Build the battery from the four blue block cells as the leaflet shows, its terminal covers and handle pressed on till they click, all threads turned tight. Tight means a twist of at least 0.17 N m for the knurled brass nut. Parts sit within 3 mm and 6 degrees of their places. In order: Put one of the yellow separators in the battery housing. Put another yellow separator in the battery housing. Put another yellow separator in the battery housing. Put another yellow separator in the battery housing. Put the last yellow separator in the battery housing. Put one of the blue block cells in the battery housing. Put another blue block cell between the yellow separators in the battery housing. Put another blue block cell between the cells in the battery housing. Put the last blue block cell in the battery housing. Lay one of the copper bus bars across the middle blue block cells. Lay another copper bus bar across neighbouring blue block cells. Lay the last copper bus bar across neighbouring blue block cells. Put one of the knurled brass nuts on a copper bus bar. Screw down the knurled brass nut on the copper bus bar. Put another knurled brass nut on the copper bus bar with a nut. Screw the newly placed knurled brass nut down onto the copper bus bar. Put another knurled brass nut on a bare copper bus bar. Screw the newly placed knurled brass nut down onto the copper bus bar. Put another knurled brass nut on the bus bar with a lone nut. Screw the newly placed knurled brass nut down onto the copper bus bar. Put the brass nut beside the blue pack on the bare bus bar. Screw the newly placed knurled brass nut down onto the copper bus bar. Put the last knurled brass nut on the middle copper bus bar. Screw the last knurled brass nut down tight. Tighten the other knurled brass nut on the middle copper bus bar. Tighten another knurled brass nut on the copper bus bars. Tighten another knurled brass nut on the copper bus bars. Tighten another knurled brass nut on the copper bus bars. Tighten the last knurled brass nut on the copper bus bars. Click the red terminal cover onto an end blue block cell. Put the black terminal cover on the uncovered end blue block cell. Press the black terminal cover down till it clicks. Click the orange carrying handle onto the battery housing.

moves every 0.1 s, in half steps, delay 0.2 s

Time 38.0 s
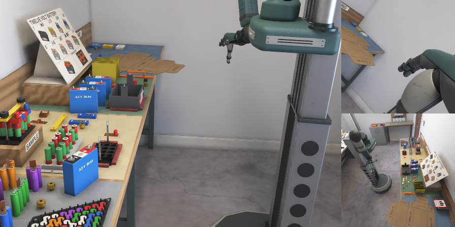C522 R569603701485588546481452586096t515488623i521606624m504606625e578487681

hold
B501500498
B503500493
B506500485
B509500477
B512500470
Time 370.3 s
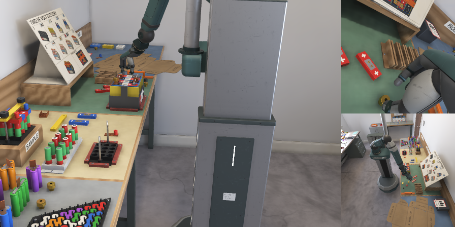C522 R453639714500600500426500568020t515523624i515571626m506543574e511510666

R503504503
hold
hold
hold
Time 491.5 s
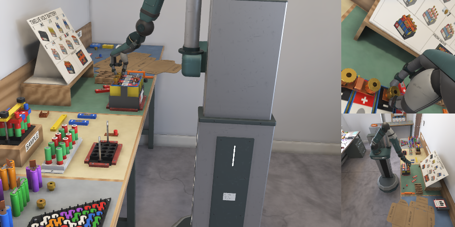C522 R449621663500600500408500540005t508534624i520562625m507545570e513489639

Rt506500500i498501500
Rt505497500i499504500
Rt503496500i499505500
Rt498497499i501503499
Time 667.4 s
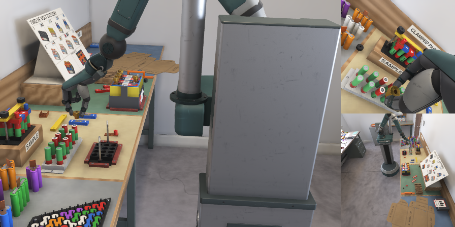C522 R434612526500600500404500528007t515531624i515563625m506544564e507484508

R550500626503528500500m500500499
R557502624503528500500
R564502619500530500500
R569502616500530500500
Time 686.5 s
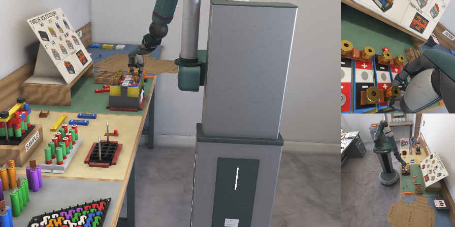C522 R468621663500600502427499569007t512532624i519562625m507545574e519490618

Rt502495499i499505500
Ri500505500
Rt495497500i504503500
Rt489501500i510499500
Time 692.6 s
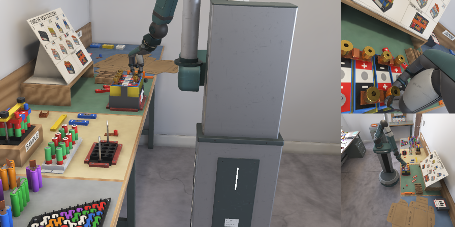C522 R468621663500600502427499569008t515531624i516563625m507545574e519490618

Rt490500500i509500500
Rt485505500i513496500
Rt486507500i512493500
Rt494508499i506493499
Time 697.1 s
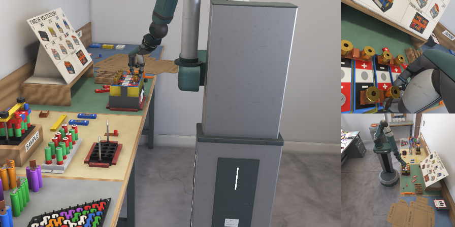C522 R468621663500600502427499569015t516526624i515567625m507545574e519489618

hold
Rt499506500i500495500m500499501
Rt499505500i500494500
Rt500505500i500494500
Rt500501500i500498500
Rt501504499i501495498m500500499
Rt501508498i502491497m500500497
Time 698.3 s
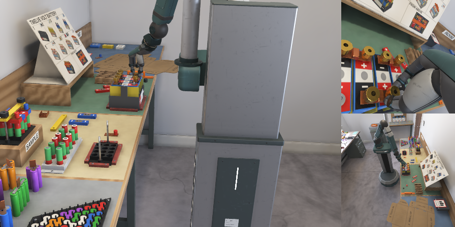C522 R468621663500600502427499569007t516531624i516562626m507544572e519490618

hold
Rt501510497m500500497
hold
Rm500500497
hold
Rm500501497
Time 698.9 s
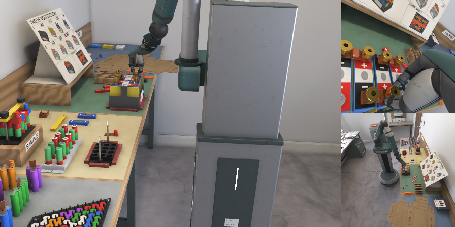C522 R468621663500600502427499569007t515531624i516562626m507544566e519490618

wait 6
R499500499
hold
hold
Rt501512497i502488497
Rt501503499i501497499m500500501
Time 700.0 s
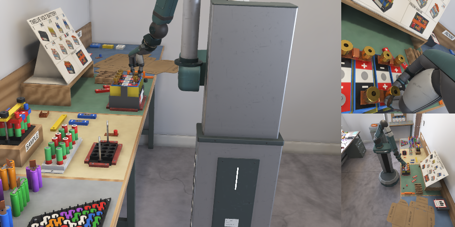C522 R468621663500600502427499569007t515531624i516562626m507545563e519490618

Rt500495500i500505500m500500502
Rt498496500i502505500m500500503
Rt493498500i507502500m500500503
Rt488503500i511497500
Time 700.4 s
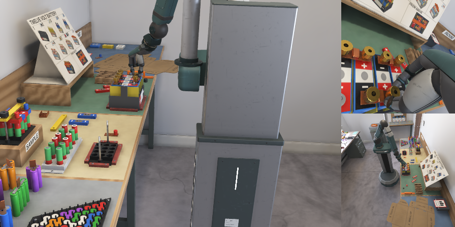C522 R468621663500600501427499569011t515529624i516564626m507545564e519490618

Rt487506500i511494500m500500502
Rt493507500i507493500
Rt500509500i500492499m500500502
Rt507511499i495489497
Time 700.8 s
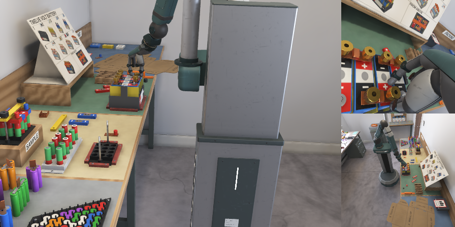C522 R468621662500600501427499569007t502531624i528562626m507545567e519490618

Rt510512498i494488496
Rt510507499i495493498
Rt510507499
Rt510507498i495493497
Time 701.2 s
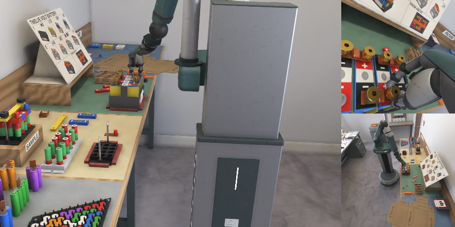C522 R468621662500600501427499569000t503536625i527556625m507545569e519490618

Rt511508498i495493497
Rt512509497i495492496m500500501
Ri495492496
Rt511511496i496491496
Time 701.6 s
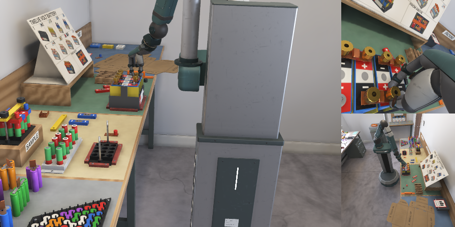C522 R468621662500600501427499569004t506533625i523559626m507545569e519490618

Rt510512496
Ri499489497
Rt504499500i498502500
Rt502496500i498505500
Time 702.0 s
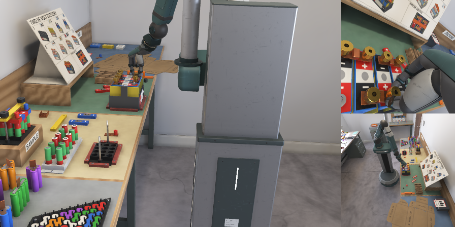C522 R468621662500600501427499569007t514531624i517562626m507545569e519490618

Rt500496500i499504500
Rt495497500i505502500
Rt489501500i511499500
Rt485505500i513495500
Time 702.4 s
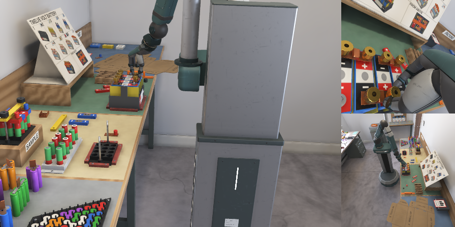C522 R468621662500600501427499569013t516528625i515566626m507545569e519490618

Rt489508500i510493500
Rt497509499i503492499
Rt505511499i496490498
Rt509512499i493488497
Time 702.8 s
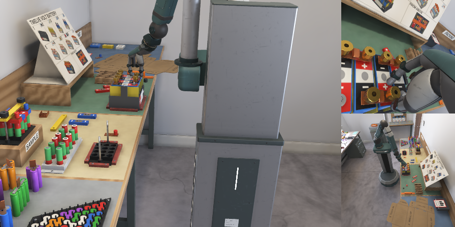C522 R468621662500600501427499569005t501532625i530561626m507545569e519490618

R500498500t510508499i495492498
Rt510507499
Rt511507498i496493497
Rt511508498i495493497
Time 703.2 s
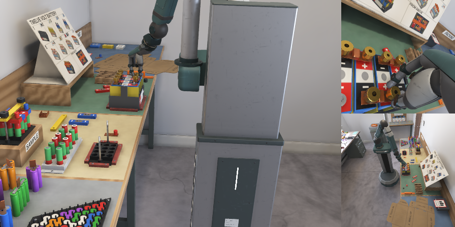C522 R468621662500600501427499569000t503535625i526557626m507545569e519489618

Rt511509497i495492496
Rt511510497i495492496
Rt510511496i495491496
Rt509512496i496490496
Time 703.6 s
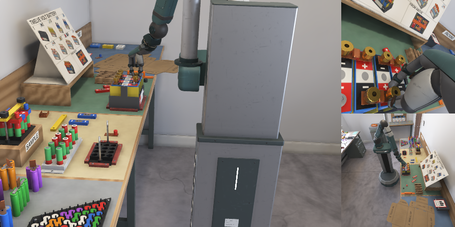C522 R468621662500600501427499569005t508532625i523559626m507545569e519489618

hold
Rt501500499i498501500
Rt501497500i499504500
Rt500496500i498505500
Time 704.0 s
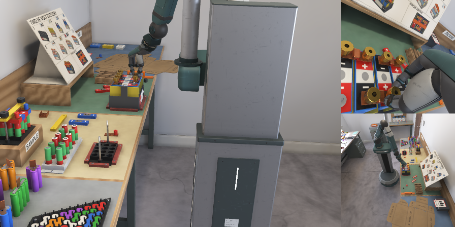C522 R468621662500600501427499569007t516531625i516562626m507545569e519490618

Rt497497500i502503500
Rt491499500i508500500
Rt486504500i513496500
Rt486507500i512494500
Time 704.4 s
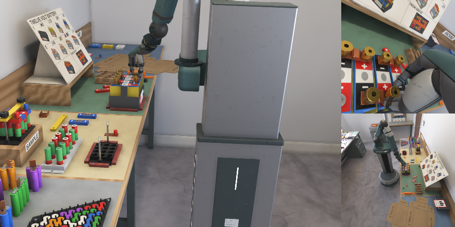C522 R468621662500600501427499569013t515527625i517566626m507545569e519489618

Rt493508499i506493499
Rt502510499i499491498
Rt508511498i494488497
Rt510511498i494489497
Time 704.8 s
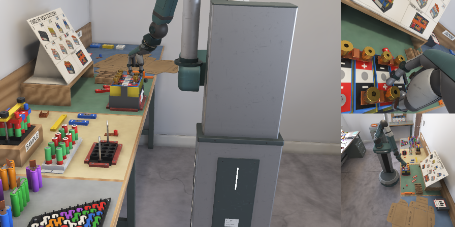C522 R468621662500600501427499569003t501534624i530559625m507545569e519489618

Rt511507499i496493498
Ri496494497
Rt511508498i495494497
Rt511509498
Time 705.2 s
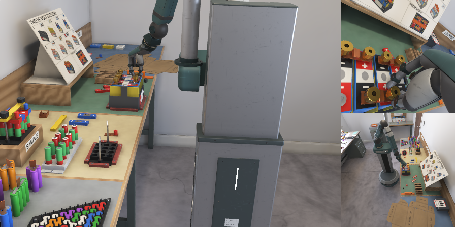C522 R468621662500600501427499569000t504535624i526556625m507545569e519489618

Rt512509497i495492497
Rt512510497i495492497
Rt511511496i495491496
hold
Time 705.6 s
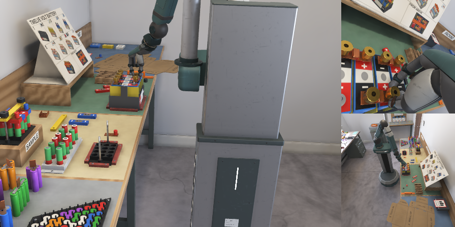C522 R468621662500600502427499569005t509532625i522559626m507545569e519489618

Rt507513496i499489497
Rt503498500i499503500
Rt502495500i499505500
Rt500496500i500505500
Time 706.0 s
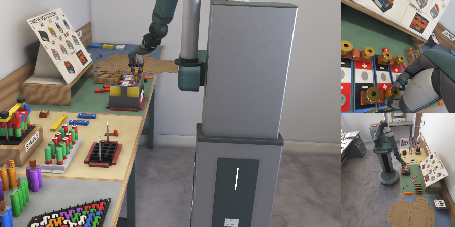C522 R468621663500600502427499569007t515531624i516562626m507545569e519489618

R500500500t494498500i506502500
Rt488502500i511498500
Rt486506500i513494500
Rt490508500i509493500
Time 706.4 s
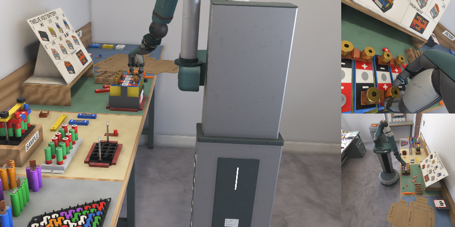C522 R468621662500600501427499569013t513527624i519566626m507545569e519489618

Rt498509499i502492499
Rt506511499i496489498
Rt509511499i493488497
Rt510507500i495493498
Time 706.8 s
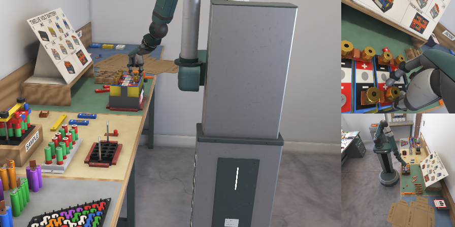C522 R468621662500600501427499569001t502535624i529557625m507545569e519489618

Rt510507499
Rt511507498i496494497
Ri495493497
Rt511509497i494493496
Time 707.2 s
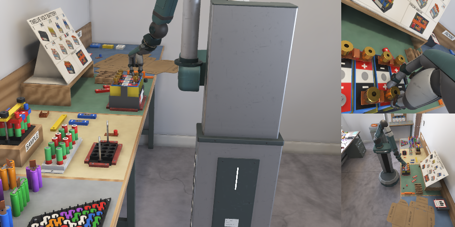C522 R468621662500600501427499569001t504535625i526556626m507545569e519489618

Rt512510496i495492496
Ri496491496
Rt510512496i497490496
Ri498489497
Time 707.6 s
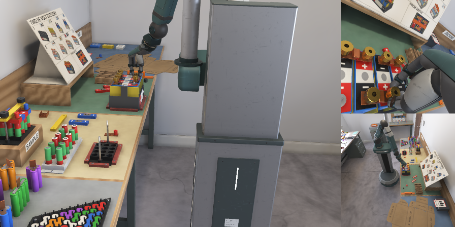C522 R468621662500600501427499569006t510532624i520561626m507545569e519489618

Rt504499500i498501500
Rt503496500i499504500
Rt501496500i499504500
Rt496497500i503503500
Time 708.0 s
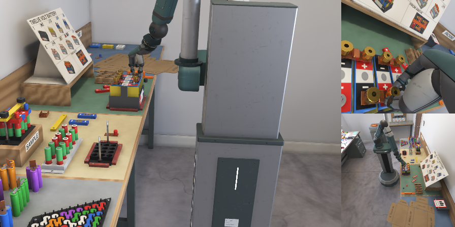C522 R468621662500600502427499569009t516530625i515563626m507545569e519489618

Rt490500500i510500500
Rt486505500i513496500
Rt488507500i512493500
Rt495508499i505492499
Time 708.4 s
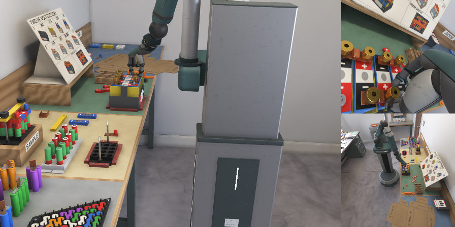C522 R468621662500600501427499569013t509527625i522566626m507545569e519489618

Rt504510499i498490498
Rt509512499i494488497
Rt510508500i494492498
Rt510507499
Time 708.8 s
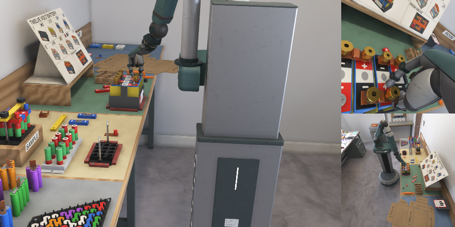C522 R468621662500600501427499569000t503536624i528556625m507545569e519489618

Ri495493497
Rt510508498i495493497
Rt511509497i495493496
Rt512510497i495492496
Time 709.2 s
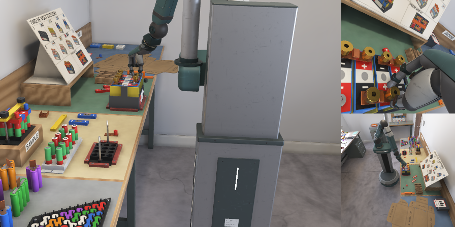C522 R468621662500600501427499569002t505534625i525557626m507545569e519489618

Rt512510496i495491496
Rt511512496
Ri497489497
Rt502500500i497501500
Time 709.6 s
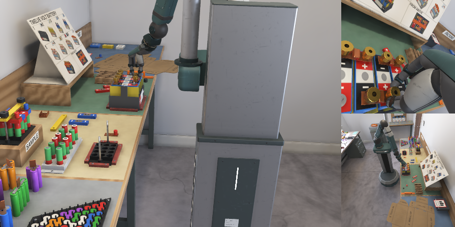C522 R468621662500600501427499569007t511531625i520561626m507545569e519489618

Rt501497500i499503500
Rt500496500i499505500
Rt498497500i502503500
Rt492499500i507501500
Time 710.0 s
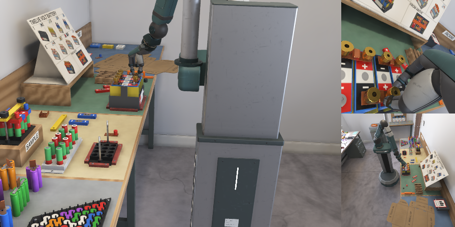C522 R468621662500600501427499569010t517529625i515564626m507545569e519489618

Rt487503500i512497500
Rt486506500i513494500
Rt492508499i508493499
Rt500509499i500491499
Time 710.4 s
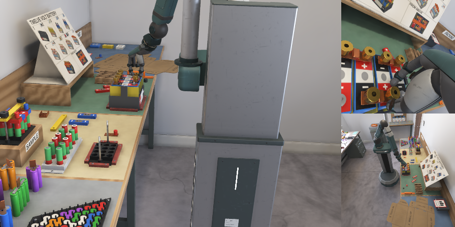C522 R468621662500600501427499569011t506529625i525565626m507545569e519489618

Rt507511498i494489497
Rt509512499i493488497
Rt511508500i496493498
Rt510507499i496494498
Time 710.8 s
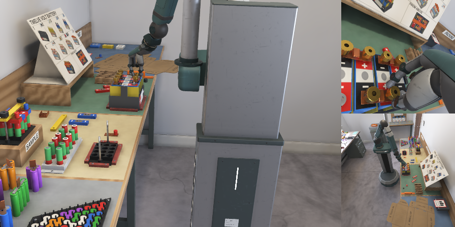C522 R468621662500600501427499569000t503536624i527556625m507545569e519489618

Rt511508498i496494497
Rt511509497i495493496
Rt511510497i495493497
Rt510511496i495492496
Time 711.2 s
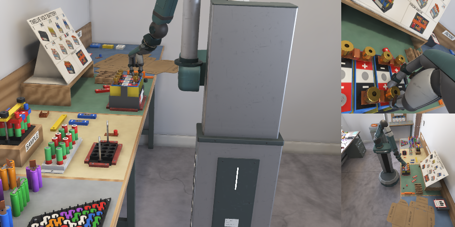C522 R468621662500600501427499569002t506534625i525557626m507545569e519489618

Rt509512496i495491497
Rt508512496
hold
Rt501499500i498502500
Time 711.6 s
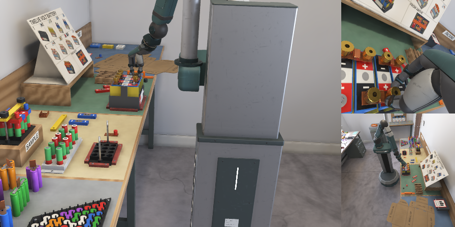C522 R468621662500600501427499569006t515532625i518561626m507545569e519489618

Rt501496500i498505500
Rt500496500i499505500
Rt494498499i504503499
Rt488501500i510499500
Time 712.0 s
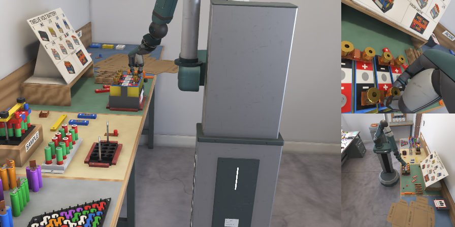C522 R468621662500600502427499569011t517529625i515564626m507545570e519489618

Rt486505500i514495500
Rt489507500i510493500
Rt497509499i504492499
Rt505511499i497490498
